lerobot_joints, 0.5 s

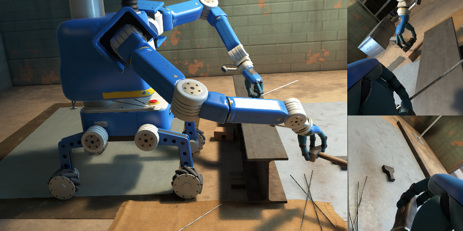R joints 42 48 -45 64 93 -42 -44, 681 -267 202, 10 6 -99, 70 70 12, 47, tips 9 20 123, 26 71 125, -3 93 126. L joints 87 63 -113 112 42 -9 49, 536 97 285, 9 -12 -99, -56 81 -15, 0, tips 18 -39 105, 19 -52 107, 6 -45 63. Torso joints 22. Base. Camera 379 -1467 784, -12 94 -33, 99 10 -8
{"right_j1.pos": 41.8, "right_j2.pos": 48.5, "right_j3.pos": -45.2, "right_j4.pos": 64.3, "right_j5.pos": 92.8, "right_j6.pos": -41.7, "right_j7.pos": -44.1, "right_grip.pos": 49, "right_thumb_x.pos": 9.4, "right_thumb_y.pos": 19.8, "right_thumb_z.pos": 123.2, "right_index_x.pos": 26.4, "right_index_y.pos": 71.1, "right_index_z.pos": 124.6, "right_middle_x.pos": -2.8, "right_middle_y.pos": 92.9, "right_middle_z.pos": 126.2, "left_j1.pos": 87.4, "left_j2.pos": 63.4, "left_j3.pos": -112.8, "left_j4.pos": 111.5, "left_j5.pos": 42.4, "left_j6.pos": -9.1, "left_j7.pos": 49.4, "left_grip.pos": 0, "left_thumb_x.pos": 18.0, "left_thumb_y.pos": -38.7, "left_thumb_z.pos": 104.9, "left_index_x.pos": 19.1, "left_index_y.pos": -52.4, "left_index_z.pos": 107.1, "left_middle_x.pos": 6.4, "left_middle_y.pos": -44.7, "left_middle_z.pos": 62.8, "t1.pos": 21.6, "forward.pos": 0.0, "left.pos": 0.0, "turn_left.pos": 0.0}

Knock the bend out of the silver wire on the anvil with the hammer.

{"right_j1.pos": 41.8, "right_j2.pos": 49.1, "right_j3.pos": -45.2, "right_j4.pos": 65.4, "right_j5.pos": 92.3, "right_j6.pos": -41.4, "right_j7.pos": -43.3, "right_grip.pos": 34, "right_thumb_x.pos": 17.9, "right_thumb_y.pos": 55.0, "right_thumb_z.pos": 111.1, "right_index_x.pos": 20.7, "right_index_y.pos": 51.5, "right_index_z.pos": 118.4, "right_middle_x.pos": 4.3, "right_middle_y.pos": 65.7, "right_middle_z.pos": 121.2, "left_j1.pos": 105.0, "left_j2.pos": 51.6, "left_j3.pos": -138.5, "left_j4.pos": 99.9, "left_j5.pos": 35.4, "left_j6.pos": 22.6, "left_j7.pos": 53.2, "left_grip.pos": 0, "left_thumb_x.pos": 18.7, "left_thumb_y.pos": -41.4, "left_thumb_z.pos": 103.0, "left_index_x.pos": 20.0, "left_index_y.pos": -48.4, "left_index_z.pos": 104.6, "left_middle_x.pos": 6.4, "left_middle_y.pos": -44.8, "left_middle_z.pos": 62.7, "t1.pos": 19.4, "forward.pos": 0.1, "left.pos": -0.1, "turn_left.pos": 0.0}
